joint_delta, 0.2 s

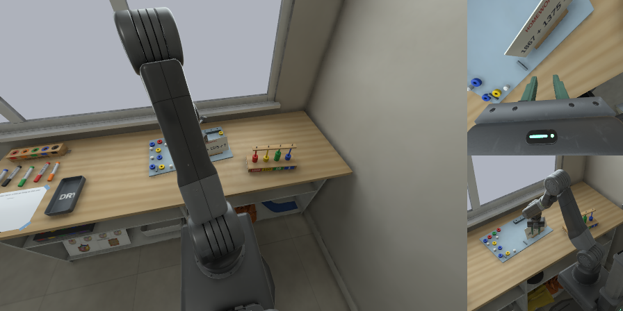R joints -14 43 97 -1 40 48, 512 42 122, 0 -1 -100, -55 -83 1, 32. Torso joints 485. Base. Head -11 49. Camera -92 -15 764, 64 -13 -75, -20 -98 0

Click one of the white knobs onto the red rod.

R442521475507503463500 B500500500
